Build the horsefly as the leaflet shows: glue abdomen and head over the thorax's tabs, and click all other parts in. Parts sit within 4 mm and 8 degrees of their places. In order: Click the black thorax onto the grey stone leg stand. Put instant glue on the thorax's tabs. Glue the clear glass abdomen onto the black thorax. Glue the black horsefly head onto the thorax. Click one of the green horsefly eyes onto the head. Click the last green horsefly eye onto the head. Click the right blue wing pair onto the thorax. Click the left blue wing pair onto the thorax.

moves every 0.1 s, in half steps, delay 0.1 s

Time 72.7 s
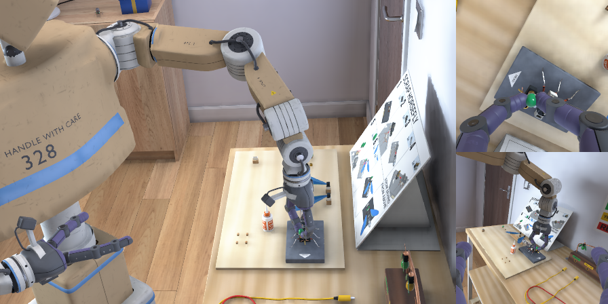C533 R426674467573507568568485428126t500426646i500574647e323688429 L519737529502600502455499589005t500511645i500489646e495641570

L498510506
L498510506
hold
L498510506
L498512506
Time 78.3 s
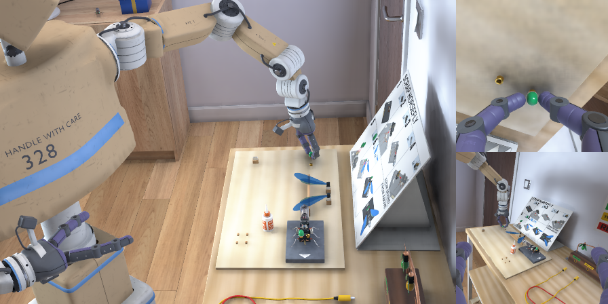C533 R427674468573507568568485428126t500426646i500574647e324688429 L536749630519598508459500591013t500515646i500485647e483645638

L497498501t500491496i500514494
Lt500486493i500521490
Li500521490
Lt500487494
hold
hold
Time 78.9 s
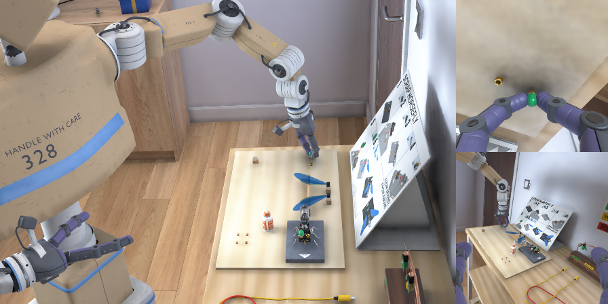C533 R427674468573507568568485428126t500426646i500574647e324688429 L536750630519598508459500591006t500512645i500489646e483645638

hold
L497496501
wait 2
L496472501
L495448496
L493436477
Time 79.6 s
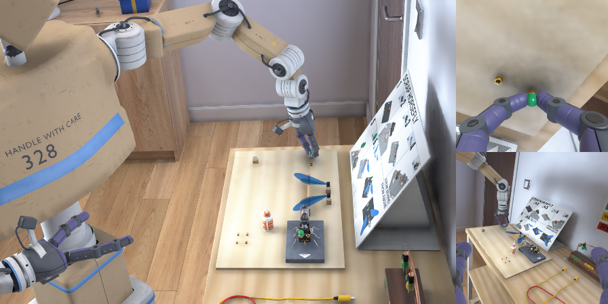C533 R427674468573507568568485428126t500426646i500574647e324688429 L536749630519598508459500591006t500512645i500489646e482645639

L491436451500502500500
L487442420499516502500
L485454394501532503500
L482464376501540503500
L479472371501538503500
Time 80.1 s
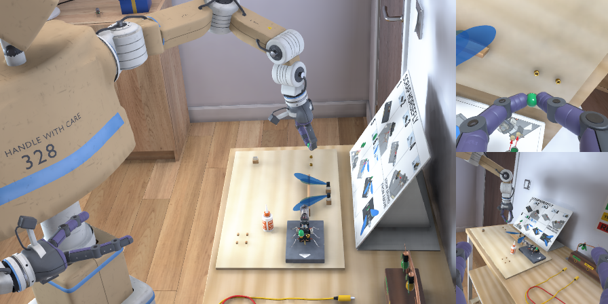C533 R427674468573507568568485428126t500426646i500574647e324688429 L534733614520598506470500595006t500512645i500489646e482641639

L476478370499536502500e543486434
L476480368499534502500e543484426
L478480369499534502500e540486418
L478480369500534500500e536490411
L479478367500534500500e531488405
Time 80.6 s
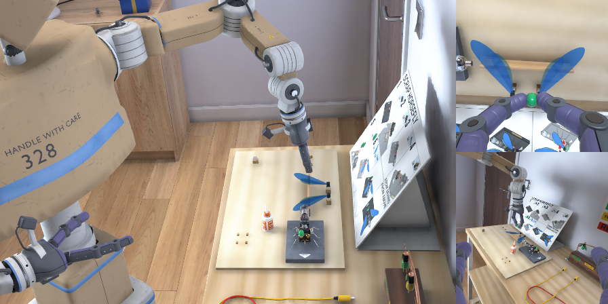C533 R427674468573507568568485428126t500426646i500574647e323688429 L530728583520598501500499600006t500512645i500489646e492638622

L478480369500536500500e524486396
L478484370500538500500
L478488375499538497500
L482498395499534497500
L486508422499526497500
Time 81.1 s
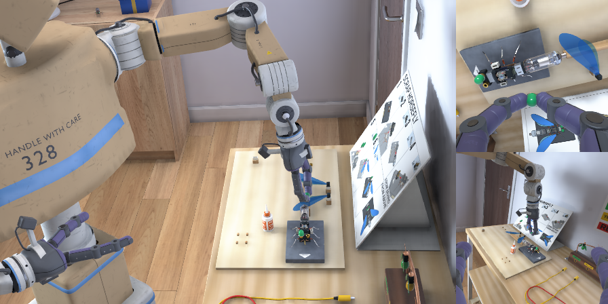C533 R427674467573507568568485428126t500426646i500574647e323688429 L525724544519598494536499593006t500512645i500489646e498635596

L490518442
L492526460498504499500
L495536477
L498536493
L499524502
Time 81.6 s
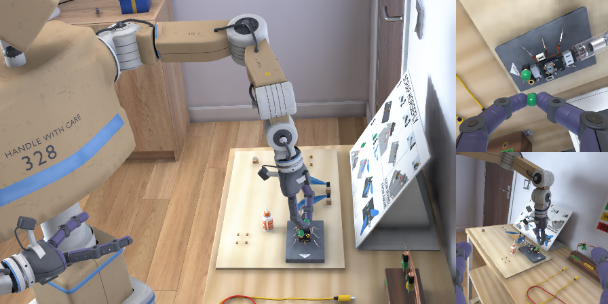C533 R426674467573507568568485428126t500426646i500574647e323688429 L522730529519598492547499588006t500512645i500489646e498639583

hold
hold
L497496501
L497498501t500484492i500525487
L499502502501500498500t500475485i500537476
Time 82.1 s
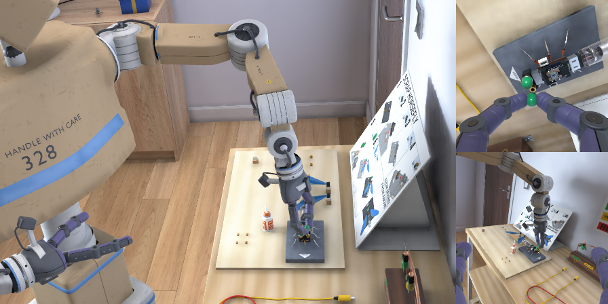C533 R426674467573507568568485428126t500426646i500574647e323688429 L522734529519598491547499588006t500512645i500489646e498641582

L499508504t500472483i500539472
L499512504i500540472
L499512504
L499510504
L499508504
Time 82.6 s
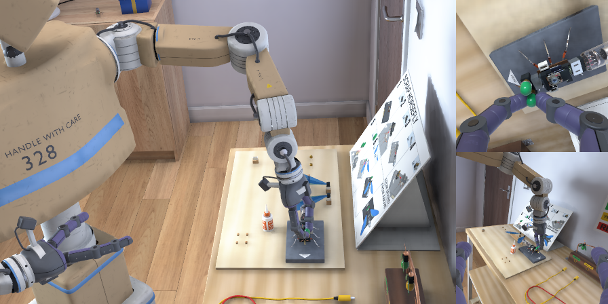C533 R426674467573507568568485428126t500426646i500574647e323688429 L523737529520598492547498588005t500511644i500489646e498643582

L499508504
L498508506
L498510506
hold
L498510506
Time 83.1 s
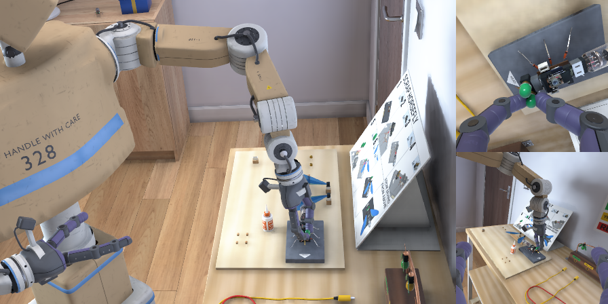C533 R426674467573507568568485428126t500426646i500574647e323688429 L523738529520598491547498588005t500510644i500489645e498644582

L498512506
hold
hold
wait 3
L496504505t500476487i500537476
L496498505t500478488i500535478
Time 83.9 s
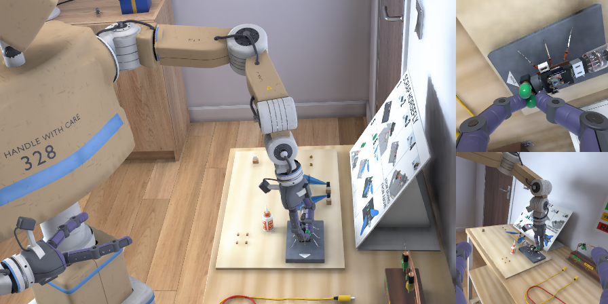C533 R426674467573507568568485428126t500426646i500574647e324688429 L523738529520598491547498588005t500510644i500489645e498644582

L497496508491500501500t500481491i500531482
L499496510485500501500t500482492i500529484
L497498508489500503500
L497498501t500482491
L497498497
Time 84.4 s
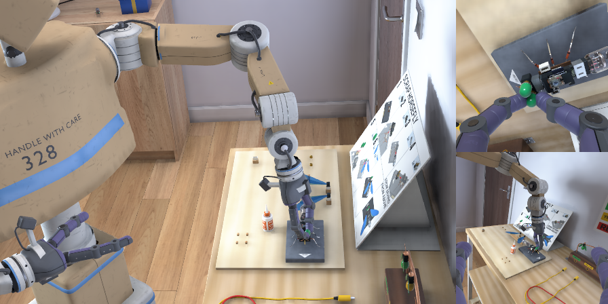C533 R426674467573507568568485428126t500426646i500574647e323688429 L523737530519597485547505588006t500511645i500489646e498644587

L496498494
hold
L497498497
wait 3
L497496497
L498496493
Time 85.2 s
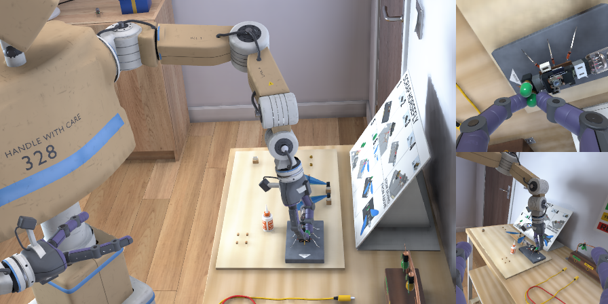C533 R426674467573507568568485428126t500426646i500574647e323688429 L523737529519597485546505588006t500511645i500489646e498644587

L497496491
hold
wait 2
Lt500486493i500522488
Lt500495498i500508497
L497498501t500501500i500499500
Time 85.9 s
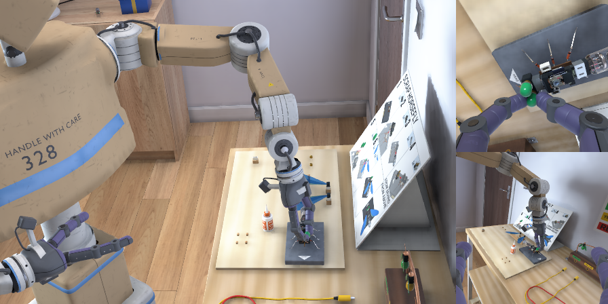C533 R426674467573507568568485428126t500426646i500574647e323688429 L522737528519597484547505588006t500511645i500489646e498644586

Lt500502500i500498500
hold
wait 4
L499496502
L499490502
L499470502
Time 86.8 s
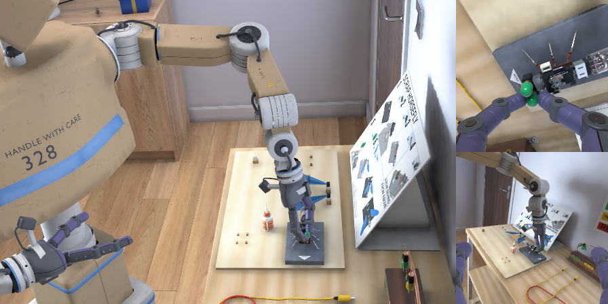C533 R426674467573507568568485428126t500426646i500574647e323688429 L522737528519597484547505588011t500514645i500487646e498644586

L499452508t500502500i500498500
L509446530499494496500
L520450559500488494500i500497500
L533470591501480490500t500501501
L542490615501470485500t500501501e496492583
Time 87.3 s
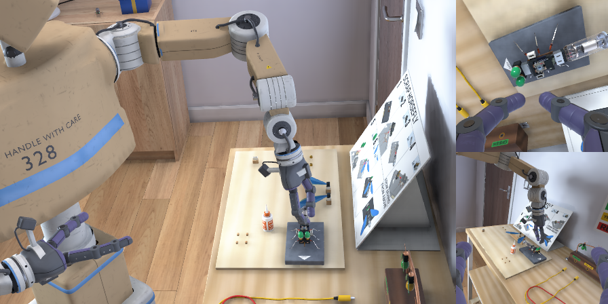C533 R426674467573507568568485428126t500426646i500574647e323688429 L525727534522596485543504590015t500516645i500485646e499639593

L545504624499468483500
L545508624499468483500t500501500
L542518615499472483500
L535526598497476484500
L522536566497484489500
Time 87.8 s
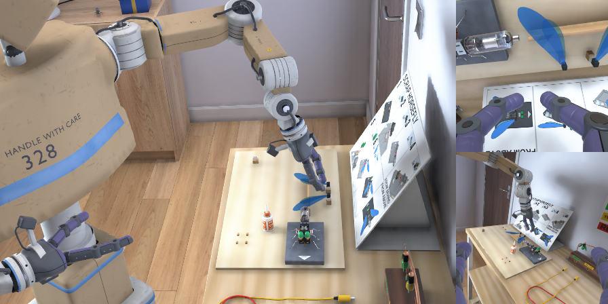C533 R426674468573507568568485428126t500426646i500574647e323688429 L536727562537593492520501598017t500517646i500484646e495640616

L510538535
L503524511
hold
hold
hold
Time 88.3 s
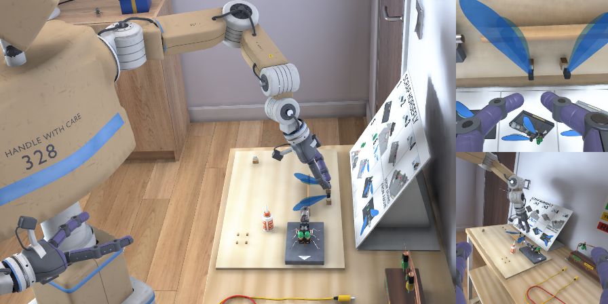C533 R427674467573507568568485428126t500426646i500574647e324688429 L540735574543590495511501599018t500518646i500484646e492644622

L498512499
L498528499
L498534499502500501500e508512477
L500530500
L498518499
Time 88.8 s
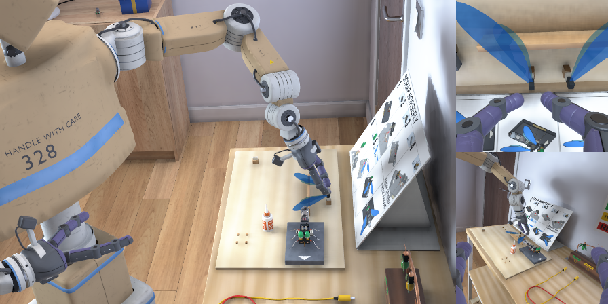C533 R427674468573507568568485428126t500426646i500574647e323688429 L540741574543590495511500599018t500518646i500484646e493646620

L496506501t500495500i500504501
L497500501
L497500501t500495500i500504500
Lt500495500i500506500
Lt500495500i500506500
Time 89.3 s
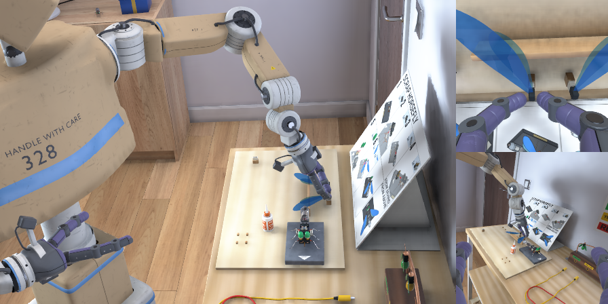C533 R426674468573507568568485428126t500426646i500574647e323688429 L540744574543590495511500599009t500513646i500487647e493647619

Lt500495500i500505500
Lt500498499i500504498
Lt500495497i500509495
Lt500491495i500514493
hold
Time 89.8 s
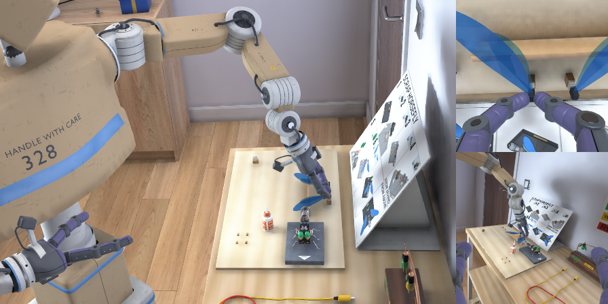C533 R427674468573507568568485428126t500426646i500574647e323688429 L540744574543590495511500599003t500510646i500490647e493647619

Lt500490496
L498484499t500491496
L498464499
L492448491500504500500
L482442477501510503500
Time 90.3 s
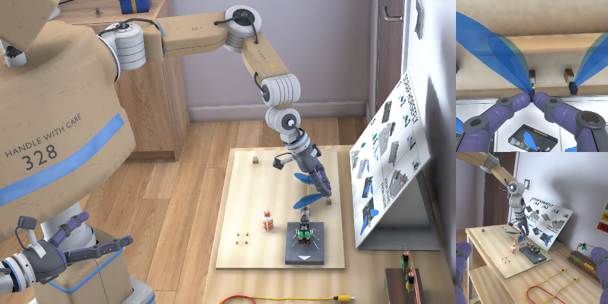C533 R427674468573507568568485428126t500426646i500574647e323688429 L540741574543590495511500599002t500509646i500491646e493646620

L476450465504528506500
L474462458509556511500
L470474450510576514500
L466478443506582513500e507480485
L462480437501582511500e507482479
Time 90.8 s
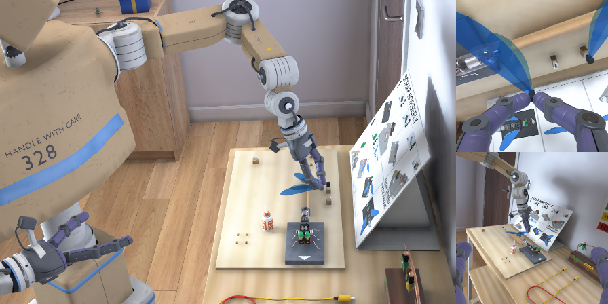C533 R427674468573507568568485428126t500426646i500574647e323688429 L534730564533593485547498588002t500509646i500491646e493640620

L459482434497584508500e509486478
L458484436494586504500
L461484439491584501500
L466490444488580498500
L471496455484574497500
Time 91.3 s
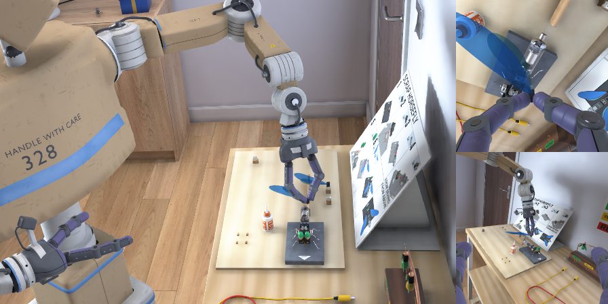C533 R427674468573507568568485428126t500426646i500574647e323688429 L524726546508594467595502531002t500509646i500491646e495637615

L477504463486558498500
L477514467491534497500
L481524475496512499500
L488532485
L495528496
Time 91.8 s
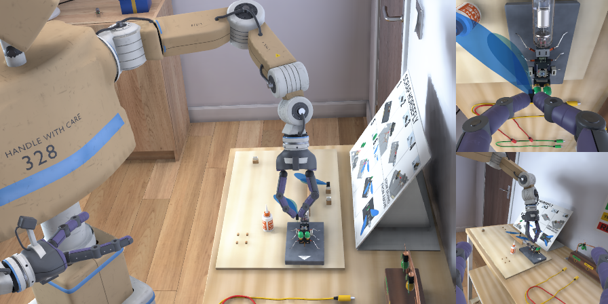C533 R427674468573507568568485428126t500426646i500574647e323688429 L518729536494590457599501488002t500509646i500491646e497640609

L497514501
hold
hold
hold
L499500502
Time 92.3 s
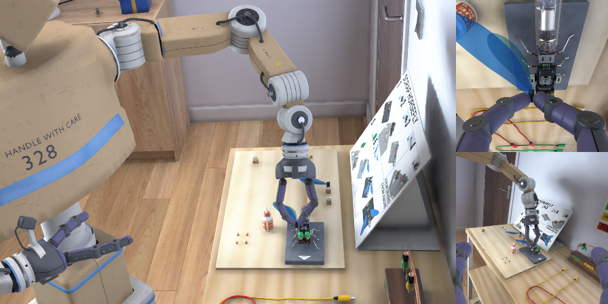C533 R426674468573507568568485428126t500426646i500574647e323688429 L517733535494590457599501488002t500509646i500491646e497642608

L499504502499502497500
L499508502
L499508502
L497508501500502500500
L498508499
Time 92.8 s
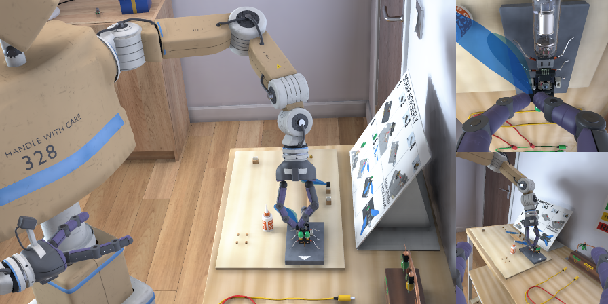C533 R426674468573507568568485428126t500426646i500574647e323688429 L518735535494590457599500487002t500509646i500491646e497643608

L498508499
L497496501
hold
hold
hold
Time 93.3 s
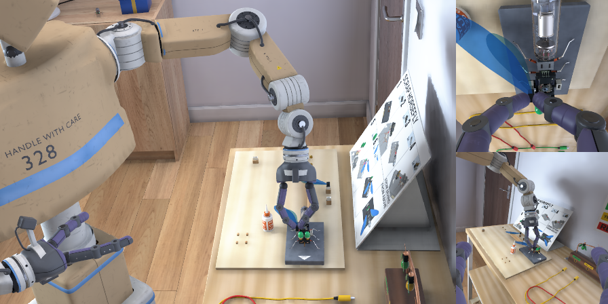C533 R427674467573507568568485428126t500426646i500574647e323688429 L518736535494590457599500487002t500509645i500490646e497644607

hold
hold
L496500501497500482500
L494504500496500467500t500486494i500522489
L491502503495500463500t500481490i500530483
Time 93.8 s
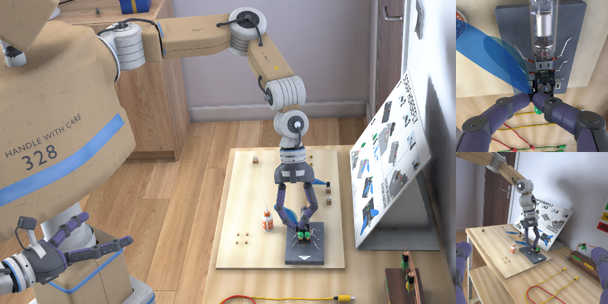C533 R427674467573507568568485428126t500426646i500574647e323688429 L518736535501590456599492487002t500509645i500490646e497644609

L491502503495500463500t500485493i500523488
L493502502496500475500t500495498i500507497
L497500501t500501500i500498501
Lt500503500i500495501
Lt500503499i500495500
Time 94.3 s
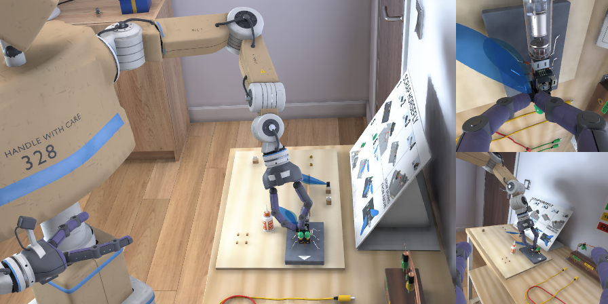C533 R426674468573507568568485428126t500426646i500574647e324688429 L517737535520586454595471487004t500511646i500490646e495646614

hold
Li500498500
Lt500501500
L497496501499500502500
L500490500503500516500t500501501
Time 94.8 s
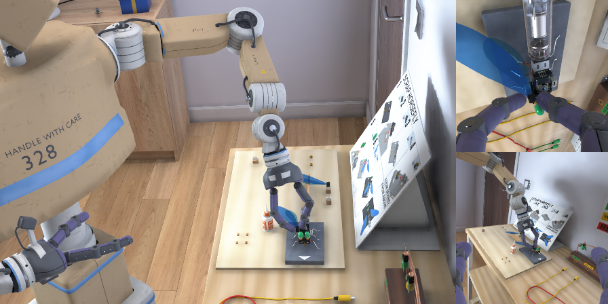C533 R427674468573507568568485428126t500426646i500574647e323688429 L517737535520586454595471487011t500513645i500486646e495646614

L504484499505500531500t500501501
L505484497506500538500
L503486497506500538500t500495500i500505500
L499488496503500524500
L498490499t500495500i500505500
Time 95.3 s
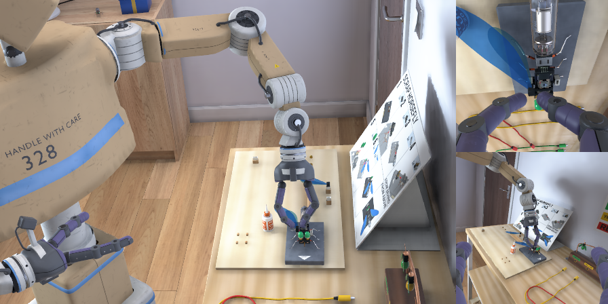C533 R427674467573507568568485428126t500426646i500574647e323688429 L518735535498590457599496487010t500513646i500487647e497644609

L497496501t500495500i500505500
Lt500495500i500505500
Lt500498499i500504499
Lt500491495i500514493
Lt500496498i500507497
Lt500496499
L497498501
Lt500497499i500505498
L499498502
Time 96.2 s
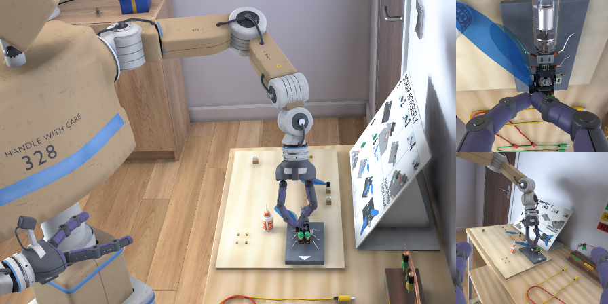C533 R426674467573507568568485428126t500426646i500574647e323688429 L518734535494590457599500487000t500506646i500493647e497643607

L499500504t500497498
Li500505498
L497498501
hold
Lt500497499
L497500501i500504498
L497506501502500501500
L497510501
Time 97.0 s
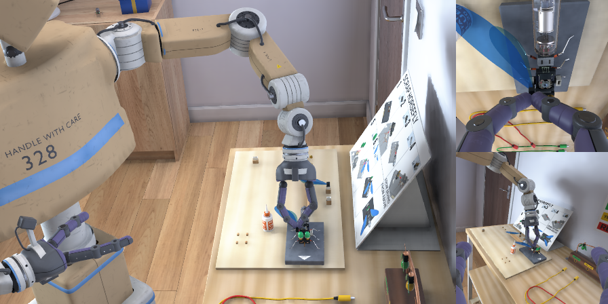C533 R426674467573507568568485428126t500426646i500574647e323688429 L518735535494590457599500487000t500506646i500493647e497644608

L497512501t500492496i500512494
L497512501t500481489i500527483
Lt500472481i500540470
L497512503t500472481i500541469
hold
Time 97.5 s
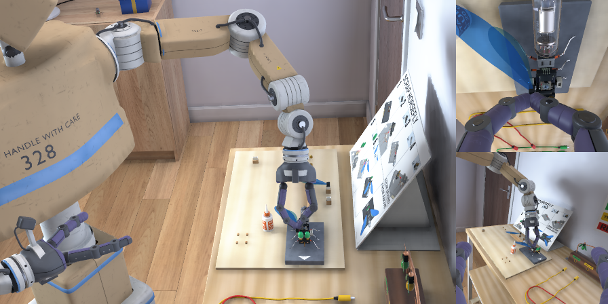C533 R426674467573507568568485428126t500426646i500574647e324688429 L518736535494590457599501487000t500504644i500494645e497644607

Li500541470
Lt500473483
L499512504
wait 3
L497488503t500476485i500539473
L499464508t500477486i500537475
L509448524502492501500t500484491i500527484
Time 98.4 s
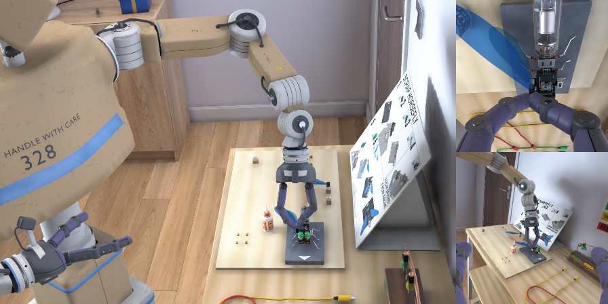C533 R426674467573507568568485428126t500426646i500574647e324688429 L517736535494590457599501487000t500503644i500494645e497644607

L517446545506478502500t500500498i500506496
L522462560511452504500t500512501i500491500
L528480568515428505500t500512501i500489501
L535494579516416503500
L540498589513410500500
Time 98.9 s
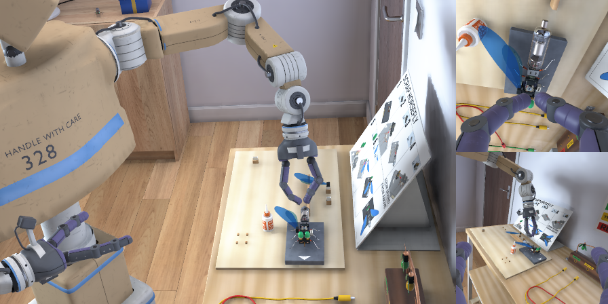C533 R426674468573507568568485428126t500426646i500574647e323688429 L523726547504593464598503520008t500514645i500489645e495639617

L543502594508410496500e485500539
L543502594502410494500e486498537
L541504592499410491500
L536508583496414488500
L532516574494424485500
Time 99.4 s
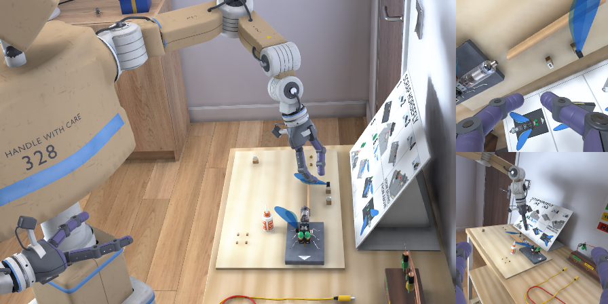C533 R426674468573507568568485428126t500426646i500574647e324688429 L535726572529594483553499585017t500517646i500484646e490639627

L527522559494442487500
L516532541496468492500
L509536524499488496500
L503524511
L499506504
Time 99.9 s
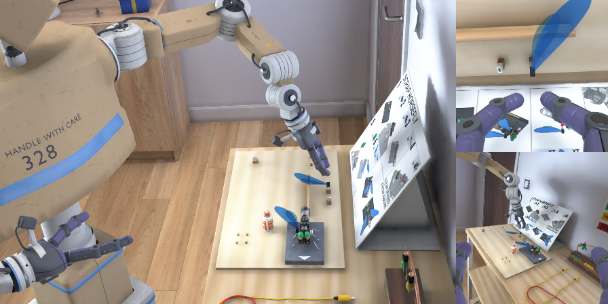C533 R427674468573507568568485428126t500426646i500574647e324688429 L541734586542591495511500599017t500517646i500484646e488643631

hold
hold
hold
L498498499
L497496497
L497496497
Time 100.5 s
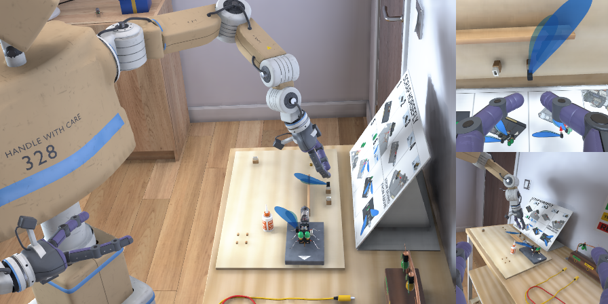C533 R427674468573507568568485428126t500426646i500574647e324688429 L542735587542591496511500599017t500517646i500484646e488644631

hold
hold
L498512499498500499500
L500528500
L500536500
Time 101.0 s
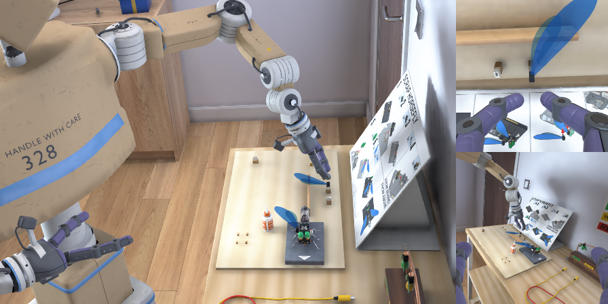C533 R427674468573507568568485428126t500426646i500574647e324688429 L542737586542591495511500599017t500517646i500484646e488644630

L498532499
L497520501499500497500
L497506501t500495500i500505500
L497500501
L498500499500500500500t500495500i500505500
